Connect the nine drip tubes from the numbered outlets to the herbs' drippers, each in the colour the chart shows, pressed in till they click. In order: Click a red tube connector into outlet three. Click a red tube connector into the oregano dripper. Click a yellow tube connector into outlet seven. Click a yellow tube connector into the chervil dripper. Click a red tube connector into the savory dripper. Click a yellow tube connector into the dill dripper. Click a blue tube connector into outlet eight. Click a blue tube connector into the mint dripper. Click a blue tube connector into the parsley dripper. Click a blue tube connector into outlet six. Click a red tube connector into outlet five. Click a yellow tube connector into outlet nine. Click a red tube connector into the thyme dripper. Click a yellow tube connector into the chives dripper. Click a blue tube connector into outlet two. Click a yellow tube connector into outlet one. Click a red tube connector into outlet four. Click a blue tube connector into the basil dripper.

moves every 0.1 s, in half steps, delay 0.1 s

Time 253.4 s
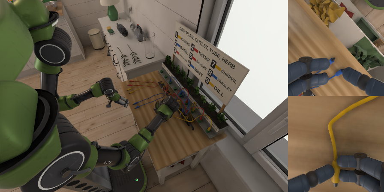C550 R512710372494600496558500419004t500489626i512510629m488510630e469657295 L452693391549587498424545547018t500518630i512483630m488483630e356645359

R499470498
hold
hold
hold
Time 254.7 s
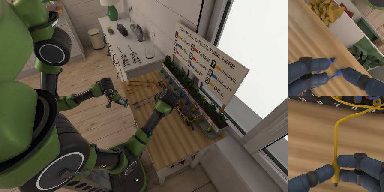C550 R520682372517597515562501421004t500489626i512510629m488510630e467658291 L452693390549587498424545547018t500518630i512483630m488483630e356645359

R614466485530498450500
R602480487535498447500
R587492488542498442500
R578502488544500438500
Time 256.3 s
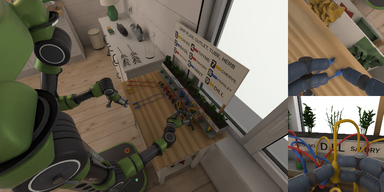C550 R557693370584505554554490417004t500489626i512510629m488510630e454662275 L452693390549587498424545547018t500518630i512483630m488483630e356645359

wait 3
R498498501
hold
R498498501
R498498501
hold
hold
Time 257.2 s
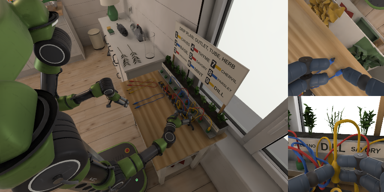C550 R557693370584505554554490417004t500489626i512510629m488510630e454662276 L452693390549587498424545547018t500518630i512483630m488483630e356645359

hold
hold
hold
R495504496502498492500
R492510493506498486500
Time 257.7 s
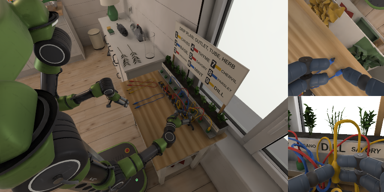C550 R557693370584505554554490417004t500489626i512510629m488510630e454662276 L452693390549587498424545547018t500518630i512483630m488483630e356645359

R494514492506500486500
R498512496
R502508499
R503508501
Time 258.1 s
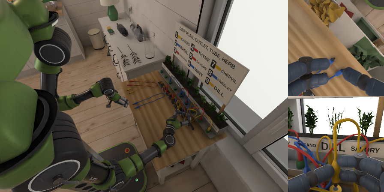C550 R556695369584498554554488417004t500489626i512510629m488510630e455661276 L452693390549587498424545547018t500518630i512483630m488483630e356645359

R503508501
R501510502
R500512500
R500512500
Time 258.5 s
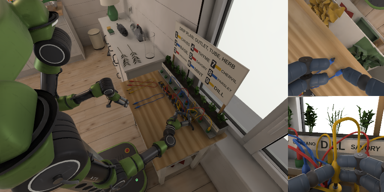C550 R557697370584497554554488417004t500489626i512510629m488510630e456661277 L452693390549587498424545547018t500518630i512483630m488483630e356645359

hold
hold
hold
R499504498
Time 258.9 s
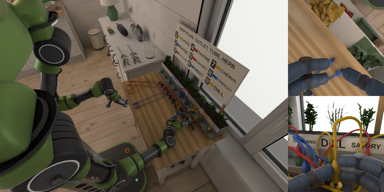C550 R557697370584497554554488417004t500489626i512510629m488510630e457661277 L452693390549587498424545547018t500518630i512483630m488483630e356645359

R496504497
R494504497
R494504497
hold
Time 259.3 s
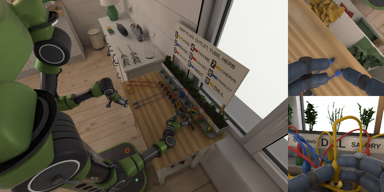C550 R556697369584497554554488417003t500490626i512510629m488510630e456661277 L452693390549587498424545547018t500518630i512483630m488483630e356645359

hold
R499508498
R499512498
R499516498
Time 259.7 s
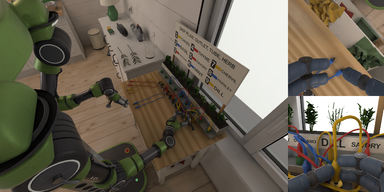C550 R556697369584497554554488417003t500490626i512510629m488510631e456661277 L452693390549587498424545547018t500518630i512483630m488483630e356645359

R498520496
R498524496
R498526496
R498526496
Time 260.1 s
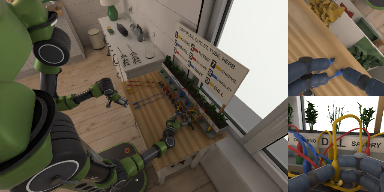C550 R556698369584496555554488417003t500490625i512510630m488510631e457661277 L452693390550587498424545547018t500518630i512483630m488483630e356645359

R498526496
hold
hold
hold
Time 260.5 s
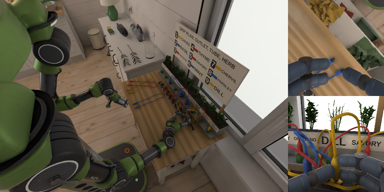C550 R556699369584496555554488417003t500490625i512510630m488510630e457661278 L452693390550587498424545547018t500518630i512483630m488483630e356645359

hold
hold
hold
hold
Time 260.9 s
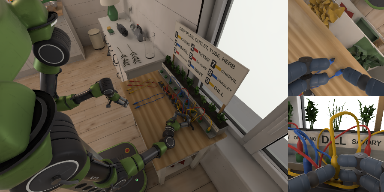C550 R556699369584497555554488417003t500490625i512510630m488510631e457661278 L452693390549587498424545547018t500518630i512483630m488483630e356645359

R499506498500500500500
R499494498
R500488500500498500500
R500480500
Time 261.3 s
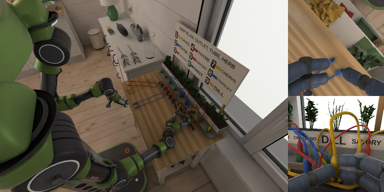C550 R556699369584497555554488417003t500490625i512510631m488510631e457661277 L452693390549587498424545547018t500518630i512483630m488483630e356645359

R502470499
R502464499
R504472498500502500500
R504480500 L499500498
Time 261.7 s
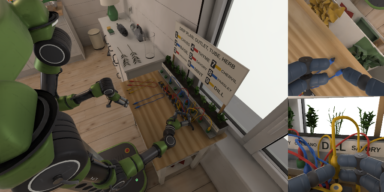C550 R556695369583497555555488417003t500490625i512510631m488510631e456662276 L452693390549587498424545547018t500518630i512483630m488483630e356645359

R503488501
R500494500
hold
hold
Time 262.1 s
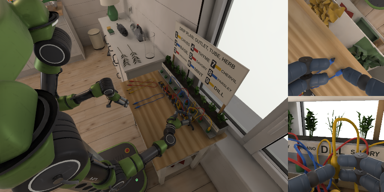C550 R557693370584497555554488417003t500490625i512510631m488510631e455662276 L452693390549587498424545547018t500518630i512483630m488483630e356645359

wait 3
R499500498
hold
hold
R495512496506500508500
R492522493513500516500
R492524493
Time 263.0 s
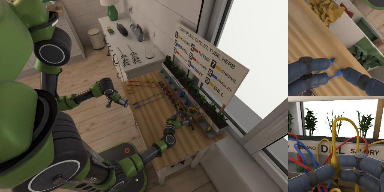C550 R556694369584498555554491416003t500490625i512510631m488510631e455662276 L452693390549587498424545547018t500518630i512483630m488483630e356645359

R495518496506500508500
R502512499502500504500
R504510503
R504508503
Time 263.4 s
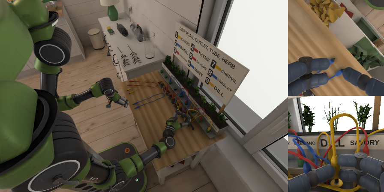C550 R556697369584500554554497416003t500490625i512510631m488510631e455661276 L452693390549587498424545547018t500518630i512483630m488483630e356645359

R501508502
R500510500
R499512498
hold
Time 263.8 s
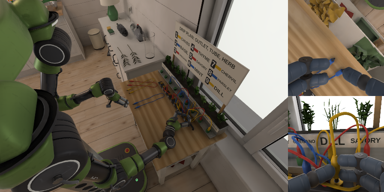C550 R556698369584500555555497416003t500490625i512510631m488510631e456661277 L452693390549587498424545547018t500518630i512483630m488483630e356645359

hold
hold
hold
R499506498
R499510498
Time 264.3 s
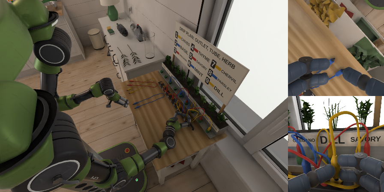C550 R556699369584500555555497416003t500490625i512510631m488510631e457661277 L452693390549587498424545547018t500518630i512483630m488483630e356645359

R499512498
R499514498
R499516498
R498518496
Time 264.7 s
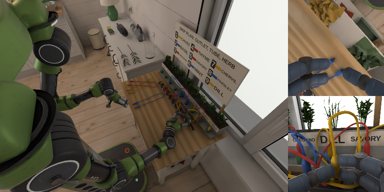C550 R556699369584500555555497416003t500490625i512510631m488510631e457661278 L452693390549587498424545547018t500518630i512483630m488483630e356645359

hold
hold
hold
R499514498
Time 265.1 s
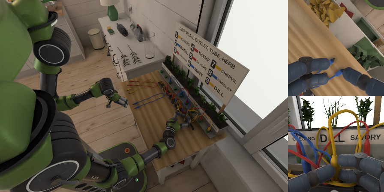C550 R556700369584500555555497416003t500490625i512510631m488510631e457661278 L452693390549587498424545547018t500518630i512483630m488483630e356645359

R498516496
R498518496
R498520496
R498520496
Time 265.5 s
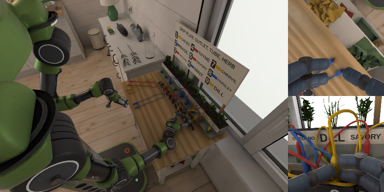C550 R556700369584499555555497416003t500490625i512510631m488510631e458661278 L452693390549587498424545547018t500518630i512483630m488483630e356645359

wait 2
R499510498
R499502498t500513492m500486491
R499500498t500508496i500491494m500491494
R499500498500500500500t500499501i500500498m500500498
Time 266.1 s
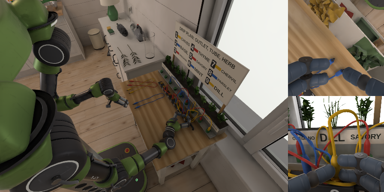C550 R556700369584500555554497416003t500490625i512510631m488510631e457661278 L452693390549587498424545547018t500518630i512483630m488483630e356645359

Rt500493504i500506500m500506500
Rt500491504i500507500m500507500
Rt500491504m500507501
Rt500493502m500503500
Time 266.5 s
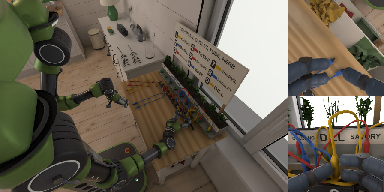C550 R556700369584500555555497416014t500484629i512516630m488515631e457661278 L452693390549587498424545547018t500518630i512483630m488483630e356645359

Rt500495502i500501500
R499500498
R489498492
R476496485
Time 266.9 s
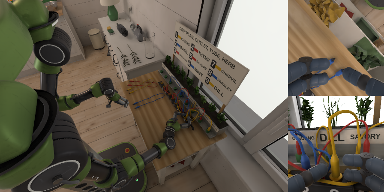C550 R556700369584500555555497416021t500480630i512517631m488517631e457661278 L452693390549587498424545547018t500518630i512483630m488483630e356645359

R465494478t500499500
R458494472t500504500i500496500m500496500
R452492469t500506499i500495500m500495500
R451490467t500506499i500495500m500495500
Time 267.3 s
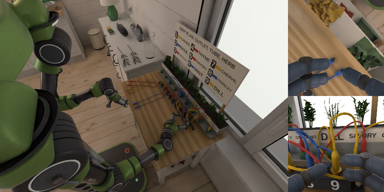C550 R551700366584500555555497416020t500479631i512517631m488517631e452662274 L452693390549587498424545547018t500518630i512483630m488483630e356645359

R451486467499496503500t500506499i500495500m500495500
R451480467500492509500t500506500i500495500m500495500
R455470470495486521500t500505500i500495500m500495500
R457460471490484532500t500505500i500495500m500495500
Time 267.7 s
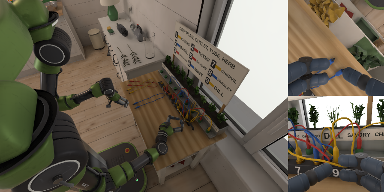C550 R543698360583502556556498417006t500487630i512510631m488510631e443661267 L452693390549587498424545547018t500518630i512483630m488483630e356645359

R465446476480484543500t500505500i500495500m500495500
R468434478471488547500t500504498i500497499m500498499
R474426480460496548500t500510493i500492495m500492495
R474424480454508549500t500515488i500488492m500488492
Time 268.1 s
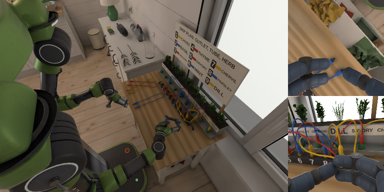C550 R536690357574525562564503423000t500493629i512505631m488505631e435660263 L452693390549587498424545547018t500518630i512483630m488483630e356645359

R463436490453520552500t500514489m500488493
R441458504463526558500t500508494i500493496m500493496
R420482524473528564500t500503499i500496499m500497499
R407506538480528569500t500499501i500500501m500500501
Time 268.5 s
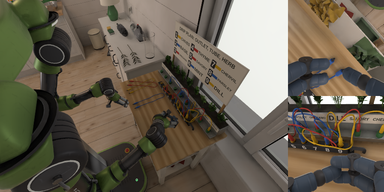C550 R529680355565560547558502418000t500498625i512502628m488501628e437660262 L452693390549587498424545547018t500518630i512483630m488483630e356645359

R403518547484532572500t500497503i500502502m500502502
R404526549484534572500t500498501i500502501
R405528551482538568500t500497501i500502501m500503501
R408530549481542567500t500493501i500507501m500507501
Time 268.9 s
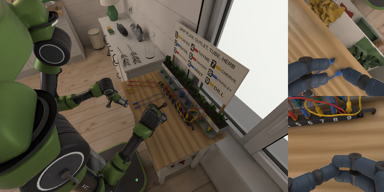C550 R513682361541586529539512409000t500495628i512504630m488503630e444661265 L452693390549587498424544547018t500518630i512483630m488483630e356645359

R412528547480546560500t500488501i500512500m500512500
R418526546480546556500t500489501i500512500m500512500
R425524542479546550500
R435520535481542542500m500504500
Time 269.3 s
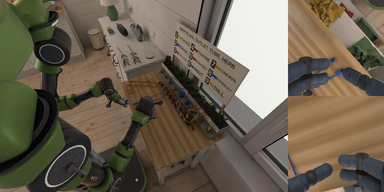C550 R497688369512599511510510401012t500485629i512514631m488514631e451662275 L452693390549587498424544547018t500518630i512483630m488483630e356645359

R452514525485532531500i500501500m500501500
R473508512
R488504504498508508500
hold
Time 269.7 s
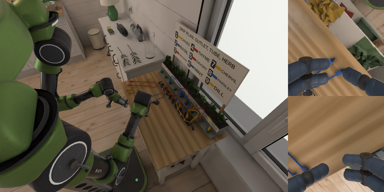C550 R488691374493600501489500401019t500482630i512517631m488517631e455661282 L452693390549587498424545547018t500518630i512483630m488483630e356645359

hold
hold
B500502500
B500509500
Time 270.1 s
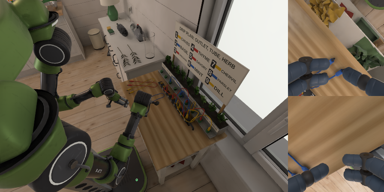C550 R487691374492600501488500401019t500482630i512517631m488517631e455661282 L452693390549587498424545547018t500518630i512483630m488483630e356645359

B500520500
B500530500
B500539500
B500548500
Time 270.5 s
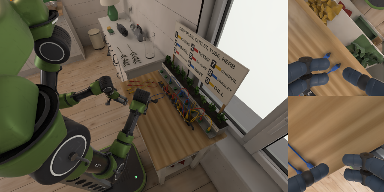C550 R485691380492600501488500401019t500482630i512517631m488517631e452661289 L450693396549587498424544547018t500518630i512483630m488483630e353645366

B500555500
B500560499
R502502495500500500500 B500567500
B500568500
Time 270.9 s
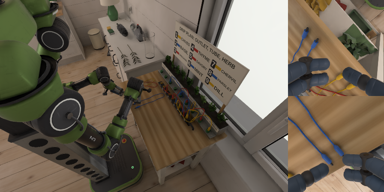C550 R475690403493600500488499401019t500482630i512517631m488517631e443661308 L440693419550587497424545546018t500518630i512483630m488483630e344645387

R505500484 B500566500
B500562499
R494500510 B500559500
B500556500
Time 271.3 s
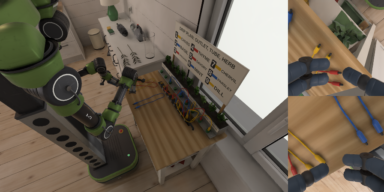C550 R466691426492600501487500401019t500482630i512517631m488517631e432661335 L430693442549587498424544548018t500518630i512483630m488483630e333645414

B500551500
B500543500
B500533500
B500524500
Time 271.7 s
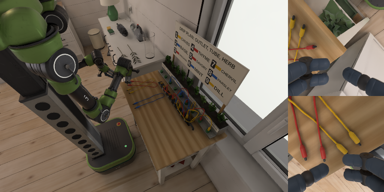C550 R456691449493600500488499401019t500482630i512517631m488517631e423661356 L420693465550587497424545547018t500518630i512483630m488483630e324645433

B500514500
hold
hold
hold
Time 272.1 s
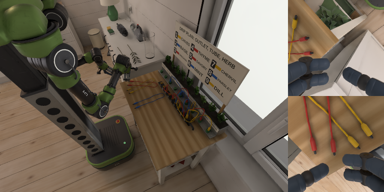C550 R453691455492600500488499401019t500482630i512517631m488517631e420661362 L418693471549587497424545547018t500518630i512483630m488483630e322645440

hold
hold
R498520505
R498540510500498500500
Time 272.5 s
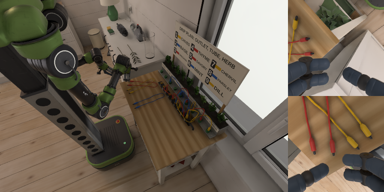C550 R454691454492600501488500401019t500482630i512517631m488517631e421661362 L418693471549587498424544547018t500518630i512483630m488483630e322645439

R498560510
R499568507501498497500
R499566503501498497500
R498560501
